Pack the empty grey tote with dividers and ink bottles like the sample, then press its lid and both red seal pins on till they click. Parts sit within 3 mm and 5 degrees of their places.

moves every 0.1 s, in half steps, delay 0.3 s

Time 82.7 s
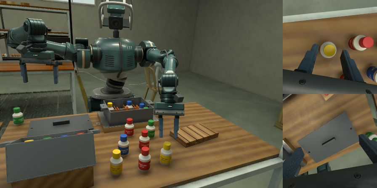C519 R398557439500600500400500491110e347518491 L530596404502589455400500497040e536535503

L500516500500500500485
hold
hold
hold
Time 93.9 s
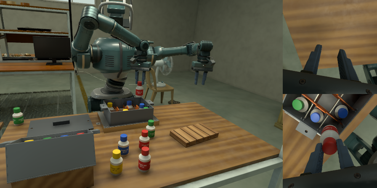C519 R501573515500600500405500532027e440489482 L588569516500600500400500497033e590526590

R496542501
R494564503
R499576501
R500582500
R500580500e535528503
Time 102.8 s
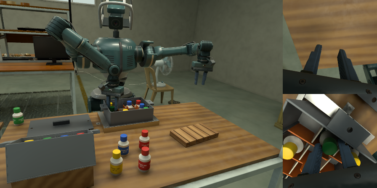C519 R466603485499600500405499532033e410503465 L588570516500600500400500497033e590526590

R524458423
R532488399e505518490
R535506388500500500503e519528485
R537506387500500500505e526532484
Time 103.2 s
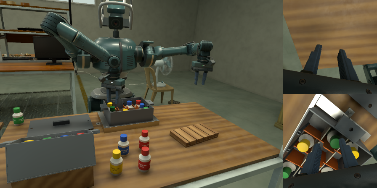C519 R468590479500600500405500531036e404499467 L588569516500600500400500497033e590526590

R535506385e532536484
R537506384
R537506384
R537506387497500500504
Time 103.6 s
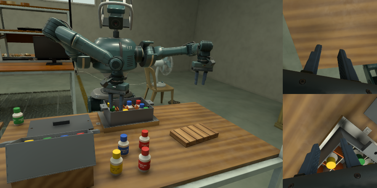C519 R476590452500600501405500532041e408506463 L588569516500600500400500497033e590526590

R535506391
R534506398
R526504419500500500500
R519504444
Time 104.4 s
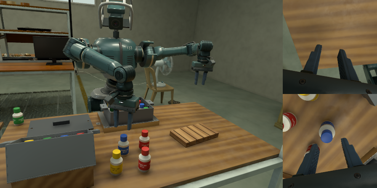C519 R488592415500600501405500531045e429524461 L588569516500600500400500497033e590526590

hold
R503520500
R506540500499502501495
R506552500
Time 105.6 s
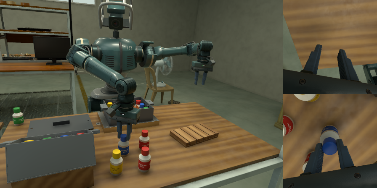C519 R489603415500600499405501532027e431530460 L588569516500600500400500497033e590526590

hold
R500476500e500478503
R500450500
R500418500
R499402501
R498390507
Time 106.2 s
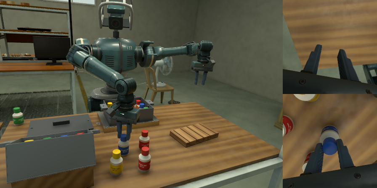C519 R489602415500600500405500532027e431529460 L588569516500600500400500497033e590526590

R495396521
R484424553
R473456585
R466484608e420442511
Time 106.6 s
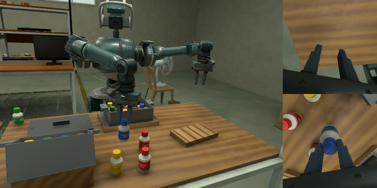C519 R488580416500600500405500532027e428515462 L588570516500600500400500497033e590525590

R464500618e427450516
R461510623e436460516
R461510623e444466516
R462510620e453468517
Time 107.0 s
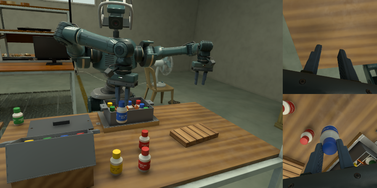C519 R483572435500600499405500532027e413503464 L588570516500600500400500497033e590526590

R465510615501500499500e464472517
R474508592
R481506564
R490504534
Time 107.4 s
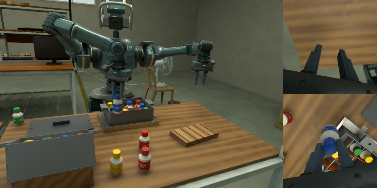C519 R475574460500600499405500532027e402496468 L588569516500600500400500497033e590525590

R497502514
hold
hold
R501518499
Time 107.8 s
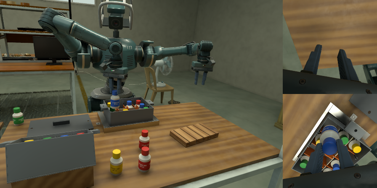C519 R471575472500600500405500532027e400495469 L588569516500600500400500497033e590526590

R501540499
R500560500
R500572500e522524485
R500578500e527526485
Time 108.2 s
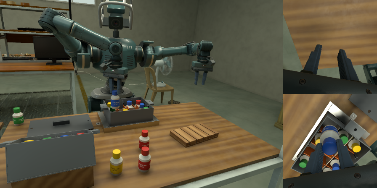C519 R472577472500600500405500532027e401496468 L588569516500600500400500497033e590526590

R500576500
R500566500
R500552500
R500532500
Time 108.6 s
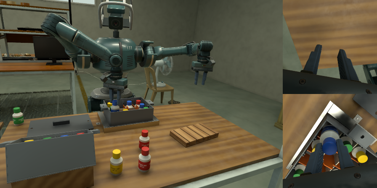C519 R471591472500600500405500532027e405500466 L588570516500600500400500497033e590526590

R500516500500500500510
R500504500500500500506
hold
R500500500
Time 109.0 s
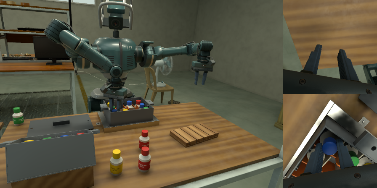C519 R471602472500600500405500532027e409506463 L588569516500600500400500497033e590526590

hold
hold
R500476500
R494450500
R469436499
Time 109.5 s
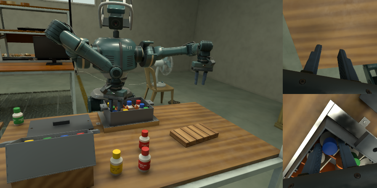C519 R472603472500600500405500532033e409506463 L588569516500600500400500497033e590526590

R435442498500502500503
R403464495500504500500e380504518
R380490494500506500500e356544519
R371502494500506500500e342572529
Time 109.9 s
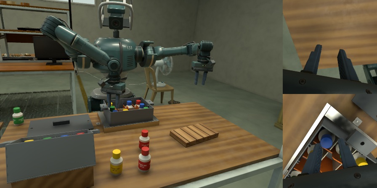C519 R465591471500600500405500532034e398501466 L589570516500600500400500497033e590526590

R369504494501506501500e344584549
R369506494500506503500e352594569
R367506495500506503504
R367506495
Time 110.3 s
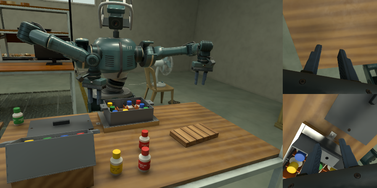C519 R439590470501600500407501536036e366514473 L588569516500600500400500497033e590526590

R369504494500504503505
R367504495500506503500
R366504494500506503500
R366504494501506501500
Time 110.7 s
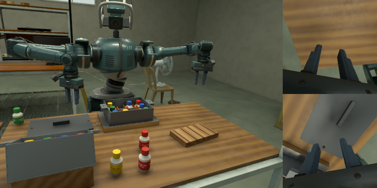C519 R412591469501600500408501539041e341533496 L588569516500600500400500497033e590526590

R367504495503506503503
R367506495501506504500e486522597
R366504494500506503500e491496585
R369502494500506503500e493480569
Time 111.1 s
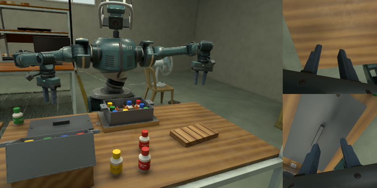C519 R385591468501600500410501543044e333550522 L588569516500600500400500497033e590526590

R377502494e497482552
R403502495501504501500e499492534
R429502495501502501503
R463502496500502503500
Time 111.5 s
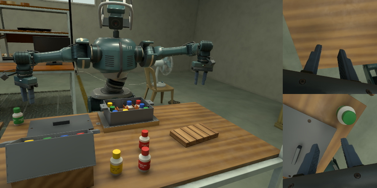C519 R358592467501600500411501546044e332549537 L588570516500600500400500497033e590526590

hold
hold
R500500500
hold
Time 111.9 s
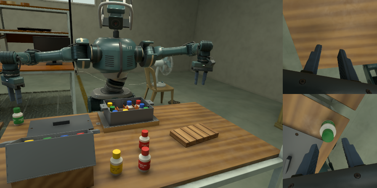C519 R349592467500600500412500548047e332548539 L588569516500600500400500497033e590526590

hold
R500520494500500500497
R502540490
R502550490500498500496
R502548496499498499493e501506499
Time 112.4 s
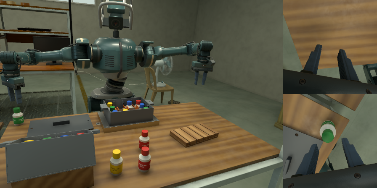C519 R349594466500600500412500548044e332548539 L588569516500600500400500497033e590526590

R500534500499500499500
R500516500500502500485
hold
hold
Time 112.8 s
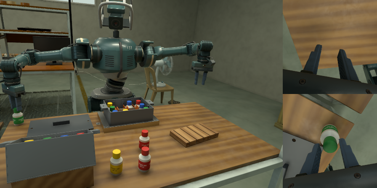C519 R349603465500600500412500547037e332548539 L588569516500600500400500497033e590526590

hold
R500500500500498500494
hold
R500500500500500500500
hold
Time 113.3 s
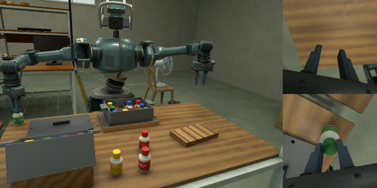C519 R349604465500600500412500547027e332548539 L588569516500600500400500497033e590526590

hold
R500476500
R500448500
R500416500
R500396500
R508388500e495460486
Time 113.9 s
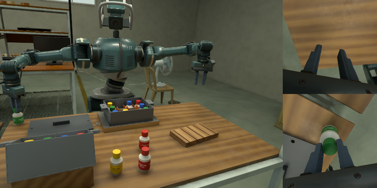C519 R349600465500600500412500547027e332548539 L588569516500600500400500497033e590526590

R525394504e495446483
R566424507500500500500e497458476
R602458509
R624486513
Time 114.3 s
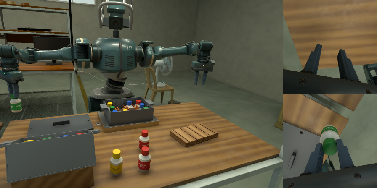C519 R350579465500600500412500547027e331540536 L588569516500600500400500497033e590526590

R630498513
R632504516
R632506519499500499500
R632506522
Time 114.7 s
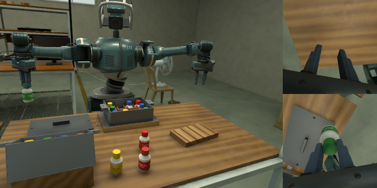C519 R372571468499600500412499547027e331537526 L588570516500600500400500497033e590526590

R633504526
R632504533
R632504536
R630504540500500497500e591486375
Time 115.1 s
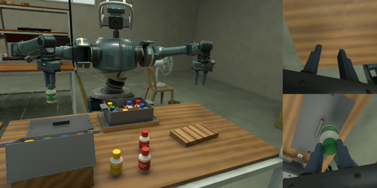C519 R399572472499600500412499547027e337535504 L588569516500600500400500497033e590526590

R627504546
R624504551
R625504556500500497500
R622504558e653480421
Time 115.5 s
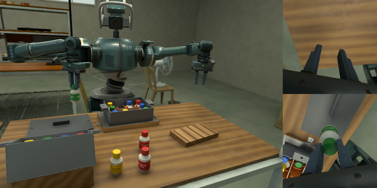C519 R426573480499600500412499547027e355533478 L588570516500600500400500497033e590526590

R621504560e662474442
R618504560
R611504558
R589504549
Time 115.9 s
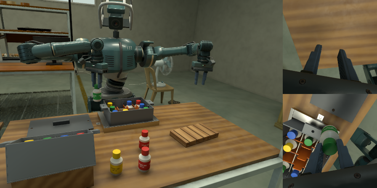C519 R451574492499600500412499547027e388529460 L588569516500600500400500497033e590526590

R562502532
R533500515
hold
hold
